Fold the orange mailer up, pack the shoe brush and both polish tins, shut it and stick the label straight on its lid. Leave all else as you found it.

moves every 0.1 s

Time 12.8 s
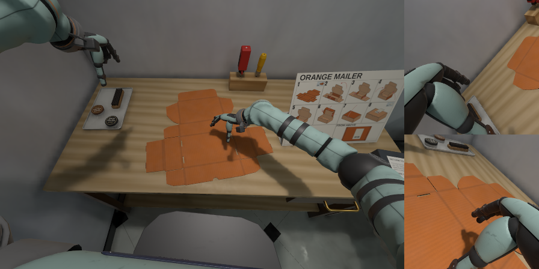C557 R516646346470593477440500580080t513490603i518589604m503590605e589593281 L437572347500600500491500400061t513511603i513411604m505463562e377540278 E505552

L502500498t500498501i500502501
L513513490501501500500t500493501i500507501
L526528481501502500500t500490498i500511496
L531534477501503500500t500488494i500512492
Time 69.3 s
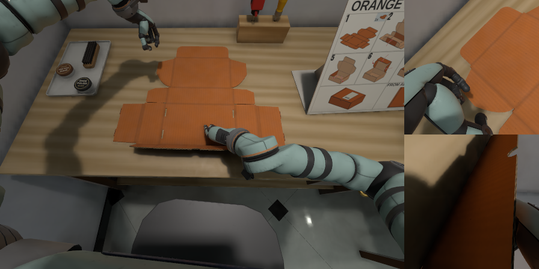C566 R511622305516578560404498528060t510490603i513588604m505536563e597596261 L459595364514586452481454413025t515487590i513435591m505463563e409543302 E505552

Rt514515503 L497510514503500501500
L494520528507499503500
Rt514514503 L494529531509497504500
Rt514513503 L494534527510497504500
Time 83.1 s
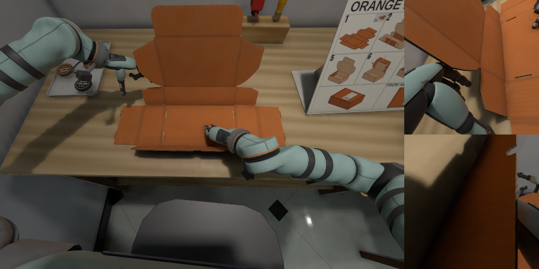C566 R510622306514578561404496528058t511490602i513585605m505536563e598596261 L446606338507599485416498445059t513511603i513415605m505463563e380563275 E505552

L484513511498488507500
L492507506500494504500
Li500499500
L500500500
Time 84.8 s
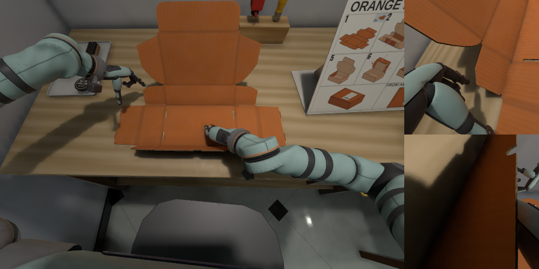C566 R510622306514578561404496528058t511490602i513585605m505536563e598596261 L440611335504599486442491419061t513511603i513411604m505463563e375558269 E505552

L511511497499489501500
L519514497499494501500
L512512489501502501500
L501507480502510500500
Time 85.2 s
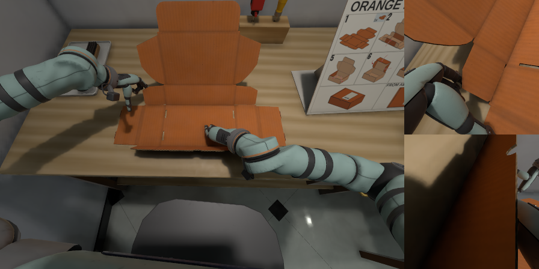C566 R510622306514578561404496528058t511490602i513585605m505536563e598596261 L444616332503599486449490415061t513511603i513411604m505463563e376562270 E505552

L496498478503515499500
L495492481504516499500
L498490485504517498500
L501491488504517498500
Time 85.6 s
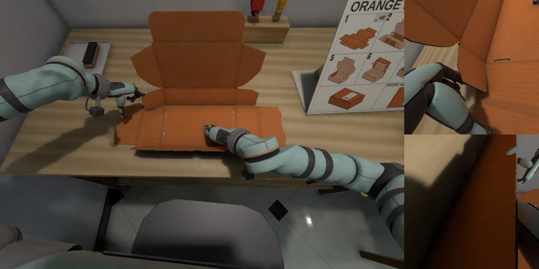C566 R511622306514578561404496528058t511490602i513585605m505536563e598596261 L443614324502600491430495428061t513511603i513411604m505463563e372557264 E505552

L505492490504517498500
L507493491504517498500
L510494493503516497500
L512495495503516497500i501501500
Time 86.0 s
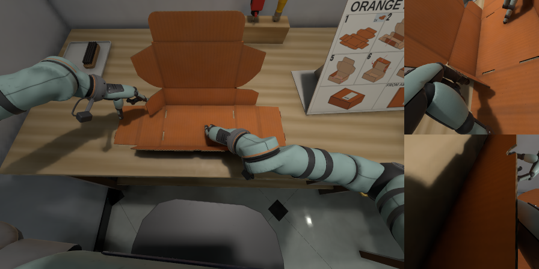C566 R510622306514578561404496528058t511490602i513585605m505536563e598596261 L446612320504600497415502448061t513511603i513411604m505463563e371556262 E505552

Ri505489502 L515497498504517497500
L519499500504516496500
L523501502504515496500i501498500
L526503504503515498500
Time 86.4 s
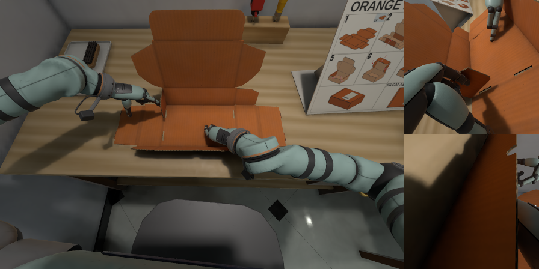C566 R511622306514578561404496528058t511490602i513586605m505536563e598596261 L454611320509600501405509470060t513511603i513413604m505463563e374562266 E505552

Ri505488503 L526506509502512499500i500498499
L525508513501508500500i500498499
L522511516500505500500
L518513517
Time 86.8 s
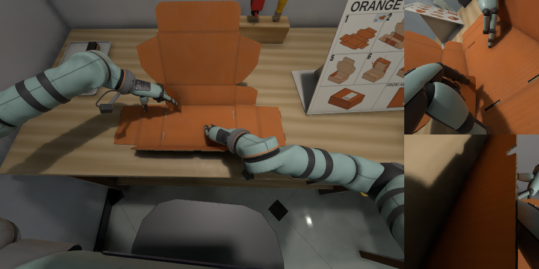C566 R510622306514578561404496528058t511490602i513585605m505536563e598596261 L464615325510599501402510484061t513511603i513411604m505463563e383570275 E505552

L511508511
L502501502i500499499
L490491490500498500500
L479484481500497500500i499500500
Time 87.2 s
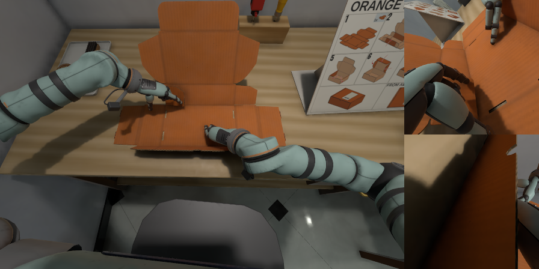C566 R510622306514578561404496528058t511490602i513585605m505536563e598596261 L465616326510599501402510483061t513511603i513410603m505463563e384571276 E505552

L471486484500499502500i499502501
L465490491499501503500
L465491492499502503500i500501501
L469492490499502503500
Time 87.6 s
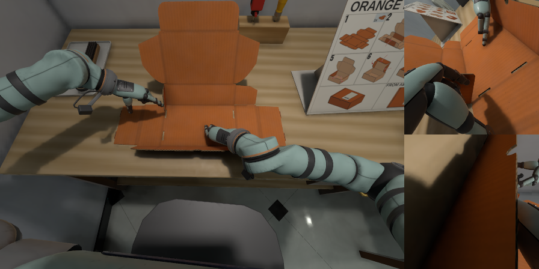C566 R510622306514578561404496528058t511490602i513585605m505536563e598596261 L451611320507600502402507484061t513511603i513412604m505463563e375562267 E505552

L481494492499501502500
hold
hold
hold
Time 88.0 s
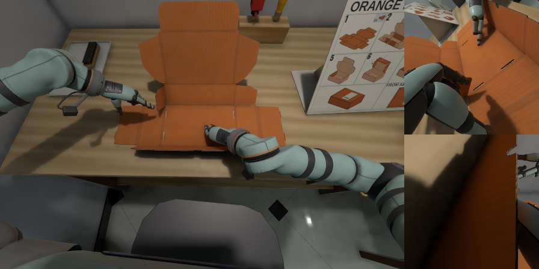C566 R510622306514578561404496528058t510490602i513585605m505536563e598596261 L446609318506600501401506484061t513511603i513411604m505463563e372558264 E505552

hold
hold
Rt507504501
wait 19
Ri506488503 Le502518497
Le506536494
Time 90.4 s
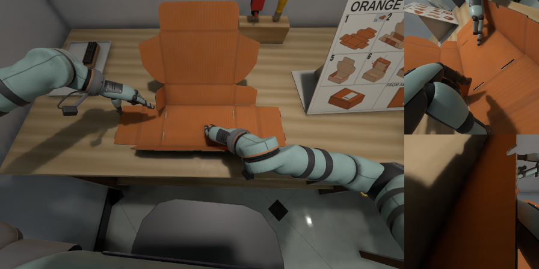C566 R510622306514578561404496528058t511490602i513585605m505536563e598596261 L447609318505600501401505485061t513511603i513411604m505463563e373561263 E505552

Le510543492
Le515545493
Ri506489502 Le520546494
Le524545496
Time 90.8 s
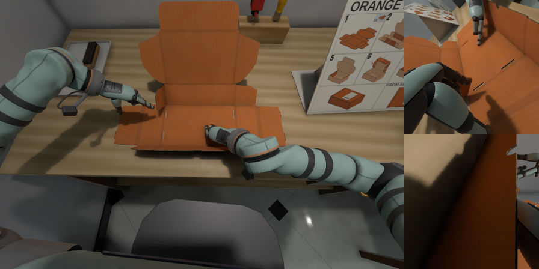C566 R510622306514578561404496528058t511490602i513585605m505536563e598596261 L446609318506600501401506484061t513511603i513412604m505463563e379581260 E505552

Le528542498
Rt506504501 L500500501e522529499
Le510511501
hold
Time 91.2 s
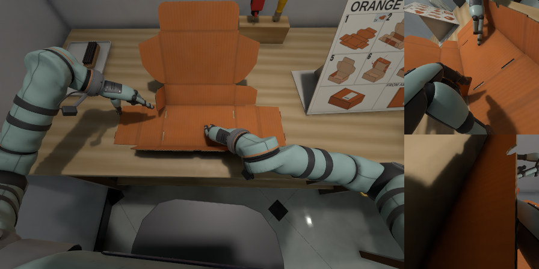C566 R510622306514578561404496528058t511490602i513585605m505536563e598596261 L446609318506600501401506484061t513511603i513412604m505463563e387593259 E505552

hold
hold
Ri505488503
R501505502 L501496500e495491500
R501498502e496496493 L501489500e488474500
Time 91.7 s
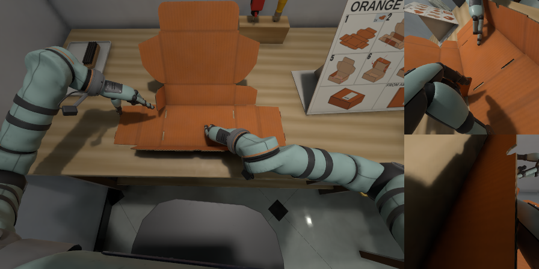C566 R510622306515578561404496528058t511490602i513585605m505536563e598596261 L446609318505600501401505484061t513511603i513412604m505463563e386592259 E505552

R501489502e495490487 L500481499501500500500e486460499
R501479500500501498500e494483487 L499475498e488455498
R500472498t499500500i498504499e495479489 L500471497e491454500
R500473498t497497500i496512497e496478491 L501474498e495460500
